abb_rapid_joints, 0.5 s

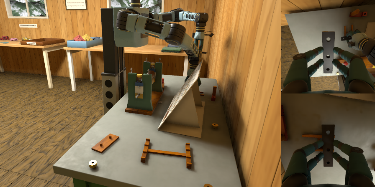R joints 79 3 -114 72 -94 63 68, 451 27 44, 1 0 -100, -100 -9 -1, 21, tips 19 -18 129, 19 19 130, -19 19 130, -19 -19 130. L joints 102 48 -100 107 -83 86 -38, 461 182 268, 0 0 -100, -10 -100 0, 21, tips 18 19 130, 19 -18 130, -19 -19 130, -19 19 130. Torso joints 762. Base. Camera 468 -1286 481, -26 90 -36, 96 28 1
T_ROB_R: MoveAbsJ [78.8,2.9,-114.2,72.2,-94.5,62.8,68.0], vmax, fine, tool0;
T_ROB_R: g_MoveTo 21.3;
T_ROB_R: Set_thumb [18.8,-18.5,129.2];
T_ROB_R: Set_index [18.6,19.0,130.3];
T_ROB_R: Set_middle [-18.6,18.7,130.2];
T_ROB_R: Set_ring [-18.6,-18.9,129.5];
T_ROB_L: MoveAbsJ [101.8,48.3,-100.4,106.6,-82.8,86.2,-38.3], vmax, fine, tool0;
T_ROB_L: g_MoveTo 21.3;
T_ROB_L: Set_thumb [18.2,19.0,129.7];
T_ROB_L: Set_index [18.6,-18.5,130.1];
T_ROB_L: Set_middle [-18.6,-18.6,129.9];
T_ROB_L: Set_ring [-18.6,18.8,130.0];
Set_torso [761.9];
Set_base [0.0,0.0,0.0];

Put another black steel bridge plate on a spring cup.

T_ROB_R: MoveAbsJ [95.9,17.7,-108.1,101.0,-88.0,72.7,38.7], vmax, fine, tool0;
T_ROB_R: g_MoveTo 6.2;
T_ROB_R: Set_thumb [18.8,2.5,119.3];
T_ROB_R: Set_index [18.6,-15.9,110.3];
T_ROB_R: Set_middle [-18.6,-16.2,110.3];
T_ROB_R: Set_ring [-18.6,14.1,111.5];
T_ROB_L: MoveAbsJ [102.5,48.2,-101.3,106.8,-82.6,85.7,-38.2], vmax, fine, tool0;
T_ROB_L: g_MoveTo 6.2;
T_ROB_L: Set_thumb [18.3,-3.0,120.6];
T_ROB_L: Set_index [18.6,16.5,110.1];
T_ROB_L: Set_middle [-18.6,15.4,109.9];
T_ROB_L: Set_ring [-18.6,-16.2,110.0];
Set_torso [763.7];
Set_base [0.2,0.2,0.0];
